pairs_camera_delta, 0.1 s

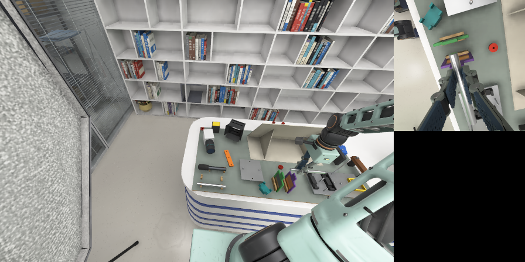R 475 175 683, 0 70 71, 11 -71 70, 13. Base. Camera 787, 0 -70 -72

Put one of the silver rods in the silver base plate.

position x=+52 y=+11 z=+3 rotation rx=+0.1 ry=+0.4 rz=-0.3 grip=-13 | base forward=+0 left=+0 turn_left=+0.0
